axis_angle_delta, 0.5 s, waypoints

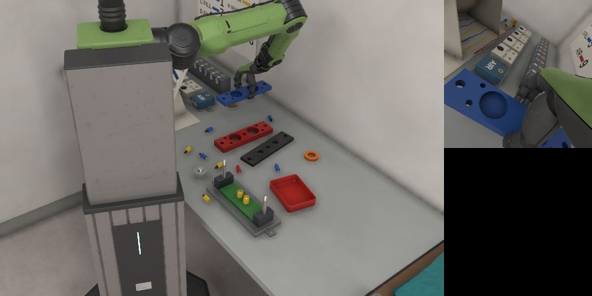R 428 -463 103, -2 5 -100, 92 40 1, 52, tips 15 13 124, 24 80 125, 6 80 125, -10 43 56. Base. Camera -1170 16 1085, 78 -19 -60, -22 -97 2

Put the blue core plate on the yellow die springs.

position: 0.0 0.0 5.8; rotation: -0.82 0.43 -0.38 0.8; gripper: 3.7; thumb: 0.1 2.1 -0.3; index: -0.1 -1.1 -0.1; middle: -0.1 -1.1 -0.2; ring: 0.0 -0.1 0.0
base: 0.0 0.0 0.1
